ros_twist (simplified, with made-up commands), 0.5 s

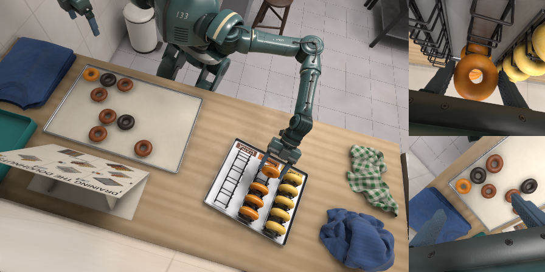R 377 -176 1107, 0 0 -100, 0 100 0, 110. L 301 661 894, 67 12 -73, -19 98 -1, 70. Base. Camera 701 555 1738, -37 -19 -91, -62 78 9

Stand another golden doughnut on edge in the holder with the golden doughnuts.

right_twist: {linear: {x: 0.000, y: 0.000, z: 0.000}, angular: {x: 0.00, y: 0.00, z: 0.00}}
right_gripper: {position: 0.110}
left_twist: {linear: {x: 0.011, y: 0.002, z: -0.042}, angular: {x: 0.00, y: 0.00, z: 0.00}}
left_gripper: {position: 0.070}
cmd_vel: {linear: {x: 0.000, y: 0.000}, angular: {z: 0.000}}
